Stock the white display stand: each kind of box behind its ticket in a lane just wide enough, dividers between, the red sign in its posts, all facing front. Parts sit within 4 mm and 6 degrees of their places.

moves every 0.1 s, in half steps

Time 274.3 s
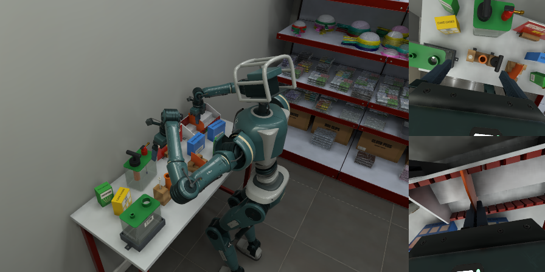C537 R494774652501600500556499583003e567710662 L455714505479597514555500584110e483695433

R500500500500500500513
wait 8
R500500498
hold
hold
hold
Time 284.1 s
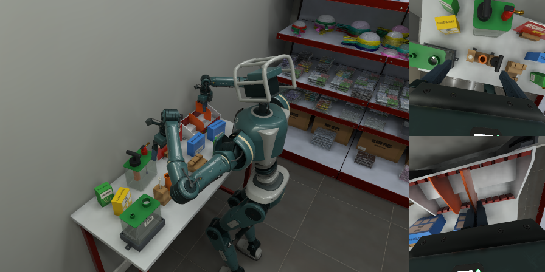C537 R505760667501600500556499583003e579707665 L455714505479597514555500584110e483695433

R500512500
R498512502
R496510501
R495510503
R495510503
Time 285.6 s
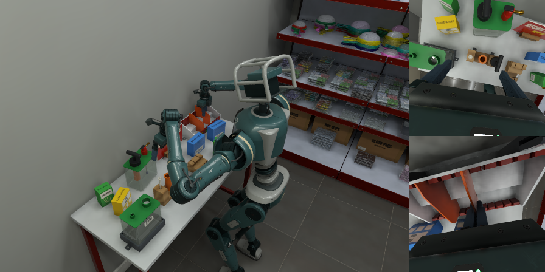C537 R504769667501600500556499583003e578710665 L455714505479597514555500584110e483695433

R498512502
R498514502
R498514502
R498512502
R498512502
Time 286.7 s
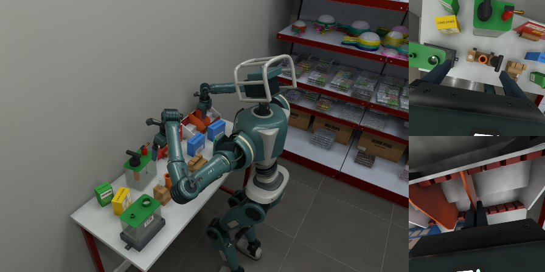C537 R504774667501600500556499583003e578712665 L455714505479597514555500584110e483695433

hold
hold
hold
R498502500500500500513
hold
R500500500
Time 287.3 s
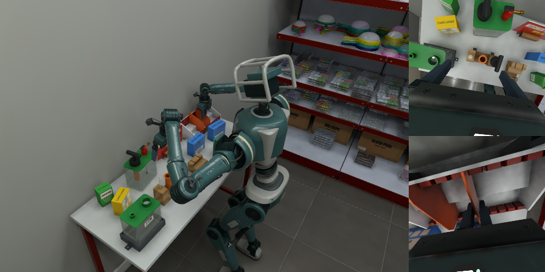C537 R504774667501600500556499583016e578712665 L455714505479597514555500584110e483695433

hold
hold
hold
R500476502500500500540
R500450502500500500540
R500430498500500500540
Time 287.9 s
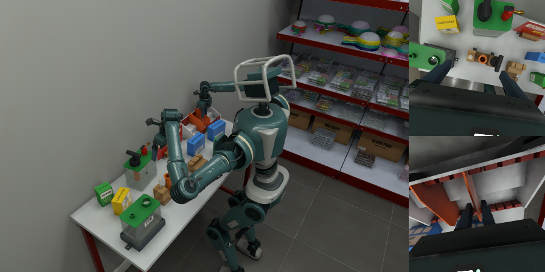C537 R504769668501600500556499583025e578711665 L455714505479597514555500584110e483695433

R504430488500498498540
R514436454500494498540
R526450415498488500533
R537470387498486500500
R543490373500484500500
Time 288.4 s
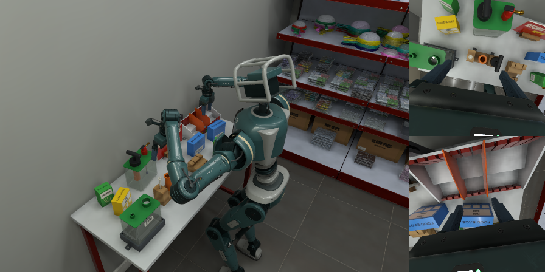C537 R508755655501600500551500586066e581706666 L455714505479597514555500584110e483695433

R544506368500482500500
R544514368498482500500
R542516367498482500500e476506496
R542518367498482500500e455506488
R542518371498484500500e444510485
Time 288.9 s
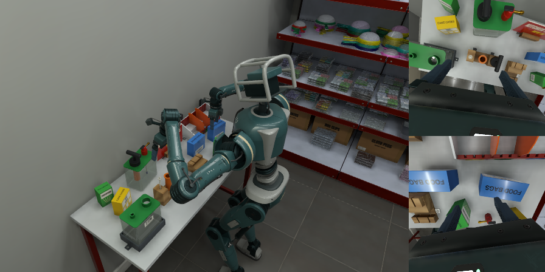C537 R520757618500600501536499593076e577707665 L455714505479597514555500584110e483695433

R539522379498484498500e436516483
R530522408498488500500
R520524439498492500500
R509520471
R502512490
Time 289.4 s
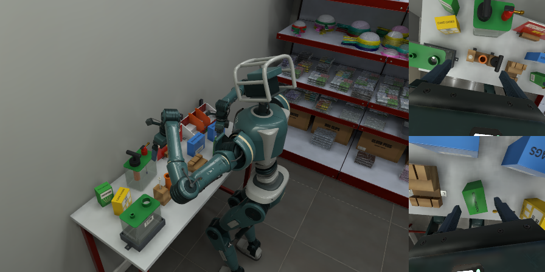C537 R527763597501600500527500596076e565711661 L455714505479597514555500584110e483695433

R500506498
hold
hold
hold
R500502502
R500508500
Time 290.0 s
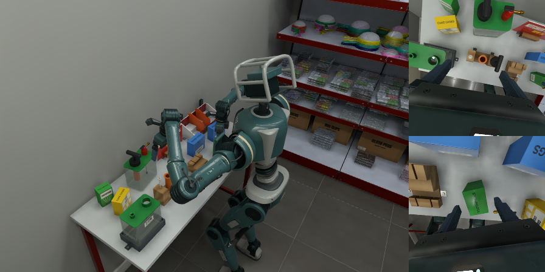C537 R527764597501600500527500596076e565712661 L455714505479597514555500584110e483695433

R500512500
R500512500
R500510500
R500512500
R500512500
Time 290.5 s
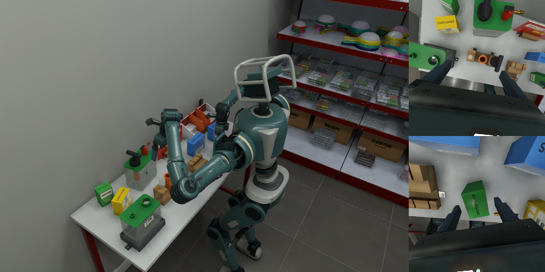C537 R527767597501600500527500596076e566713661 L455714505479597514555500584110e483695433

R500512498
R500512498
R500512500
R500512500
R500512500
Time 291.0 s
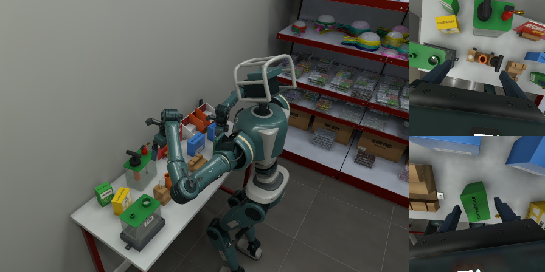C537 R527770597501600500527500596076e566715661 L455714505479597514555500584110e483695433

R500510498
R500510500
R500512500
hold
hold
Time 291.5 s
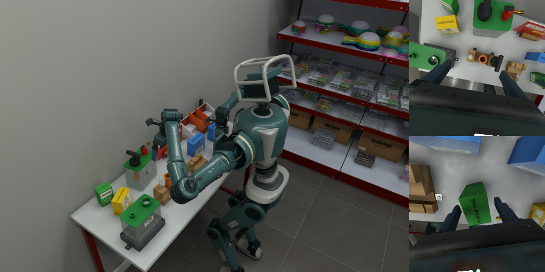C537 R527772597501600500527500596076e566717660 L455714505479597514555500584110e483695433

hold
R500500500500500500470
hold
hold
hold
hold
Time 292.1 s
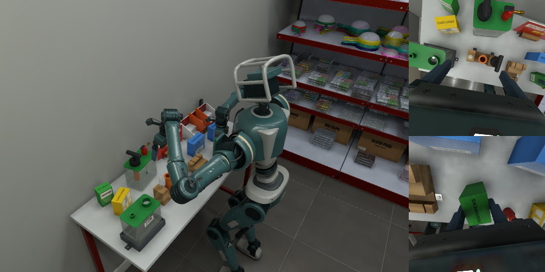C537 R527772597501600500527500596050e566717660 L455714505479597514555500584110e483695433

hold
hold
R500500500500500500496
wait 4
R499468504500504500500
R498432514500514500500
R494404536503534496500
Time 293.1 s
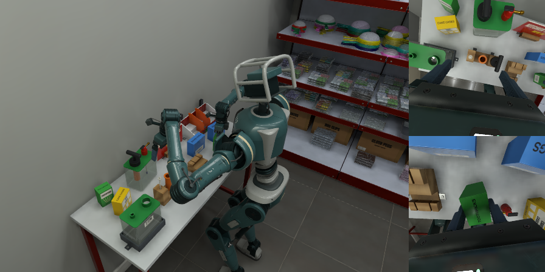C537 R527763599501600500534500594049e567713661 L455714505479597514555500584110e483695433

R488394557503554494500
R484394570501566492500
R483402576499572492500
R483416578499576492500e537454510
R483430580499576492500e534450506
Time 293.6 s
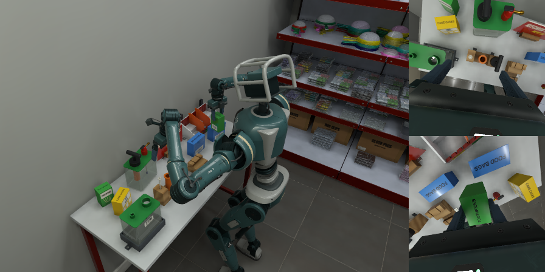C537 R523740616507600498579496562049e575700665 L455714505479597514555500584110e483695433

R483444578497576491500e534452504
R481456578497576493500e530470503
R481472578497576495500e522486502 L500500500
R479486578495576495500
R477498579493574495500
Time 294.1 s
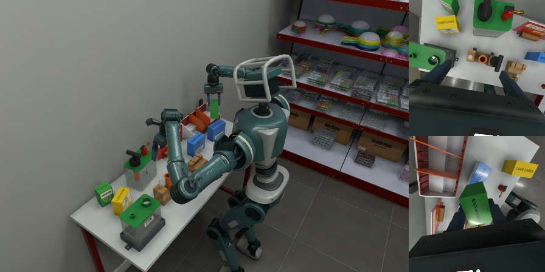C537 R518730636509599489600491497049e582693666 L455714505479597514555500584110e483695433

R470506582492574497500
R453514587494568499500
R439518587496558499500
R442518567498536500500
R455514541500516500500
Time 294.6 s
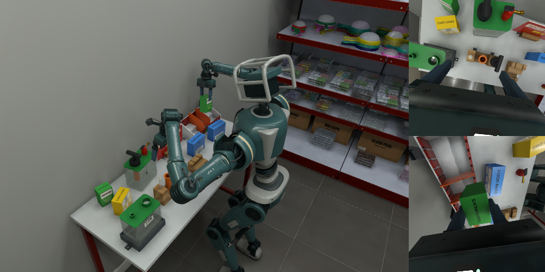C537 R505733659502598480582487445049e578695665 L455714505479597514555500584110e483695433

R475510518
R491508505
R498506500
R500502500500500500500
hold
hold
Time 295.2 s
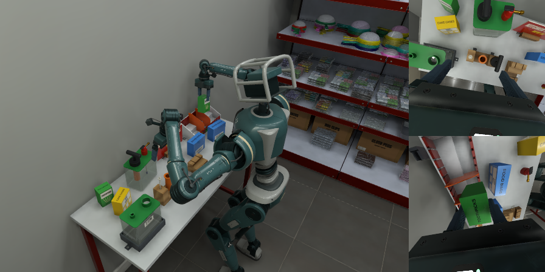C537 R503735660502598480582487444049e575695664 L455714505479597514555500584110e483695433

R498520500
R496538499
R498542500
R500530500e506502501
R500520500e504498501
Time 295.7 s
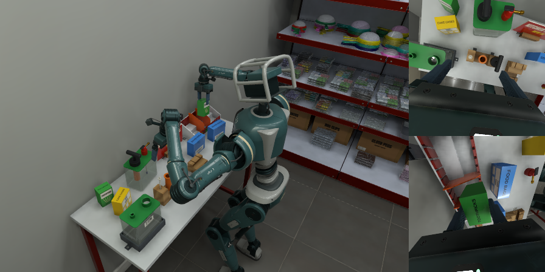C537 R502742660502598480582487444049e575698665 L455714505479597514555500584110e483696433

R500514500e502502500
R502516502e500508502
R503518505
R500518500505500497500
R495522493509500493500
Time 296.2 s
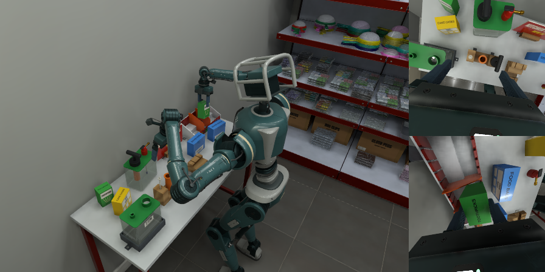C537 R503746661502598480582487444049e575699665 L455714505479597514555500584110e483695433

R492528487514498490500
R492536487516498488500
R493538491514498490500
R497538495509498493500
R498536498
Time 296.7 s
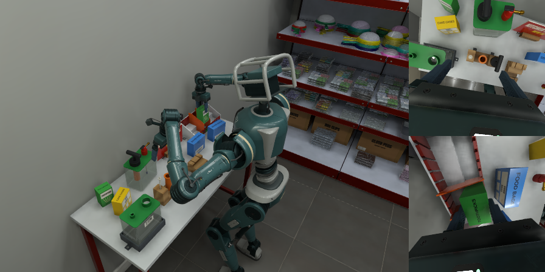C537 R501756658511599493582487444049e570701663 L455714505479597514555500584110e483695433

R500532498
R500524500
R500516502
R497514504
R495514503
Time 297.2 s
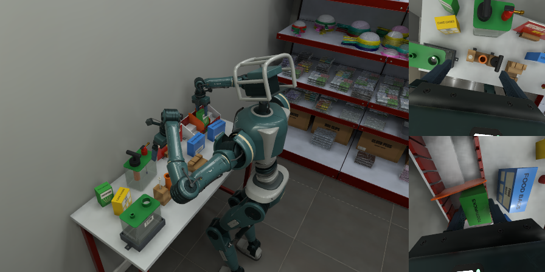C537 R501762658511599493582487444049e569703663 L455714505479597514555500584110e483695433

R500518500503500505500
R505520495507500509500
R509522493508500512500
R509524493508500512500
R507526495507500509500
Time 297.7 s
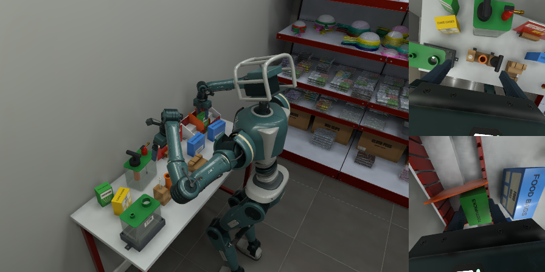C537 R502767657504600499583496444049e574706664 L455714505479597514555500584110e483695433

R505522497503500507500
R502514498501500504500
hold
hold
hold
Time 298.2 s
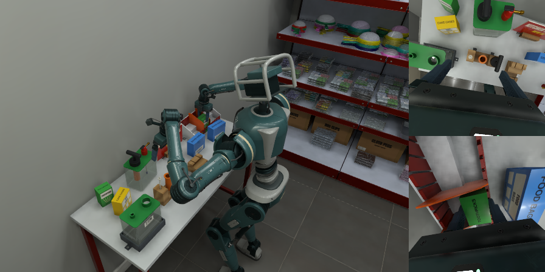C537 R503771657500600500583500444049e576707665 L455714505479597514555500584110e483695433

R500500500500500500510
R500500500500500500507
hold
hold
hold
hold
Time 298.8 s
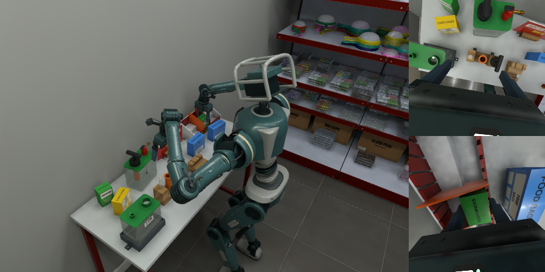C537 R503771657500600500583500444056e576707665 L455714505479597514555500584110e483695433

R500476500
R500450500
R500428500
R500418500
R500406500
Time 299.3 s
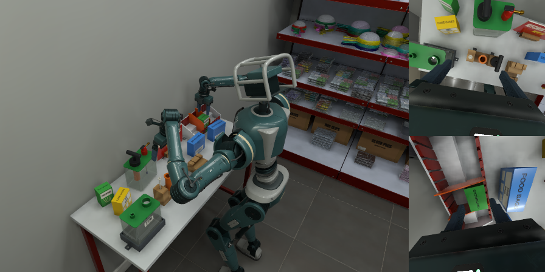C537 R503755657500600500583500444056e577702665 L455714505479597514555500584110e483695433

R502400500
R500396500
R500400500
R500418498
R500440500
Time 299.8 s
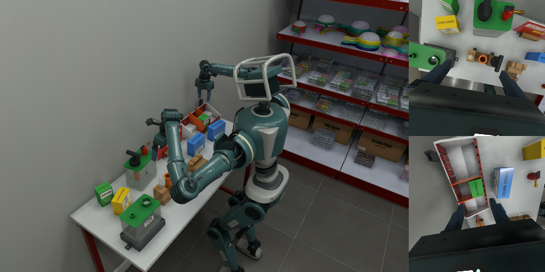C537 R503731656500600500583500444056e575692664 L455714505479597514555500584110e483695433

R500468500
hold
hold
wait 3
B500502501
B501505502
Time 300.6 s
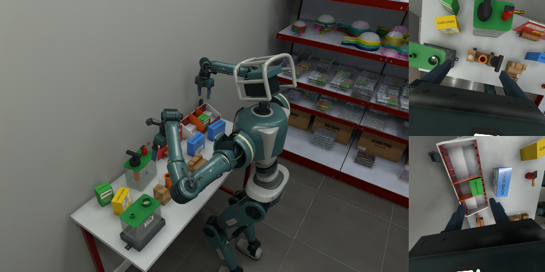C537 R502728656500600500583500444056e574691664 L455714505479597514555500584110e483695432

B501508503
B501512504
B502515505
B503519506
B503522508
